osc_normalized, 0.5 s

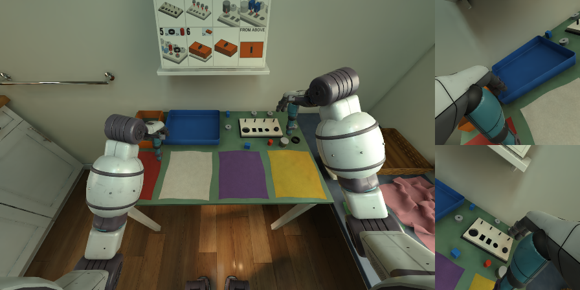R 663 -287 238, 0 0 -100, 100 0 0, 119, tips 21 -13 152, 30 128 154, 6 130 154. L 609 251 134, 0 0 -100, -100 0 0, 119, tips 21 13 152, 30 -128 154, 6 -129 154. Base. Head 0 52. Camera 169 0 694, 61 0 -79, 0 -100 0

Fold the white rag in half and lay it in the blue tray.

[-0.162, 0.412, -0.121, 0.002, -0.003, 0.028, -0.44, 0.002, 0.108, 0.005, -0.001, -0.110, 0.006, 0.000, -0.108, 0.000, -0.074, -0.016, -0.032, 0.002, 0.001, -0.054, -0.44, 0.002, -0.105, 0.005, -0.001, 0.110, 0.006, 0.001, 0.106, 0.000, 0.000, 0.000, 0.000, 0.000, 0.000]
